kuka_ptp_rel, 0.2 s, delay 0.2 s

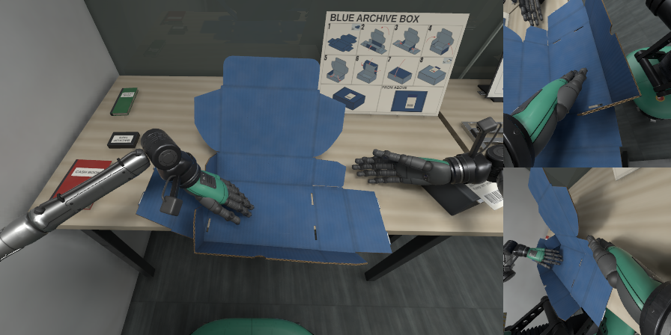R joints 21 39 2 67 103 -98 9, 429 -299 848, -50 85 -17, 81 39 -43, 29, tips 55 104 74, 27 143 97, 5 153 102, -18 145 97, -40 123 85. L joints 39 42 -51 111 63 -81 -25, 382 106 781, -13 27 -95, -19 94 29, 31, tips 55 -104 74, 27 -143 97, 4 -156 99, -17 -145 98, -40 -123 85. Torso joints 246. Base. Head 0 45. Camera 131 0 1291, 62 0 -79, 0 -100 0

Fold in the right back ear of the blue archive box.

R: PTP_REL {A1 -1.11, A2 -1.50, A3 0.06, A4 3.01, A5 0.86, A6 1.92, A7 7.78}
R: GRIP(29.5)
L: PTP_REL {A1 -0.03, A2 0.06, A3 0.01, A4 0.11, A5 -0.01, A6 0.01, A7 0.04}
L: GRIP(15.3)
